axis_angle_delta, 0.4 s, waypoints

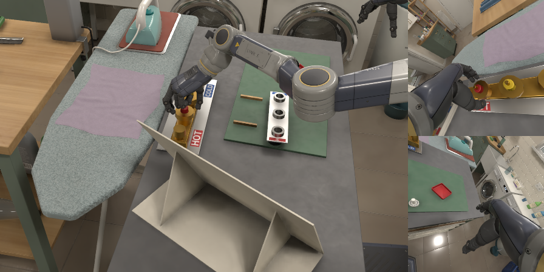R 467 -159 200, 0 0 -100, 100 0 0, 96, tips 15 -12 123, 21 106 124, 4 106 125, -13 107 122, -28 104 102. L 648 471 90, 0 0 -100, -49 -87 0, 56, tips 15 -10 125, 24 -81 125, 7 -81 126, -10 -40 66, -21 -39 60. Base. Camera -121 1122 893, 54 -51 -67, -67 -74 3

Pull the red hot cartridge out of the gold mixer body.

right position: 0.0 0.0 0.0
left position: 0.0 0.0 0.0; rotation: -0.97 -0.25 0.06 0.1; gripper: 4.5; thumb: 0.0 -0.4 0.0; index: 0.0 0.8 0.0; middle: 0.0 0.9 0.0; ring: 0.0 0.0 -0.1; little: 0.0 0.0 0.0
base: 0.0 0.0 0.0
